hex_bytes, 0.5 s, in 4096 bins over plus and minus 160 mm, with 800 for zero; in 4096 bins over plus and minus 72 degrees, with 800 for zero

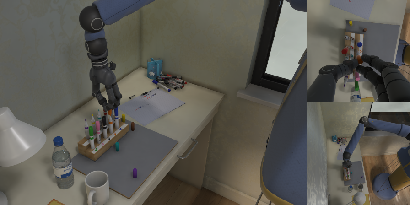R -165 729 1061, 11 99 -1, 84 -10 -53, 0, tips 0 -12 176, 15 15 179, -15 2 175. Base. Camera 922, 2 56 83, 100 -3 0

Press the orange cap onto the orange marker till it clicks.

7FD7E4922800800800FFF800800800800800800800800800800800800
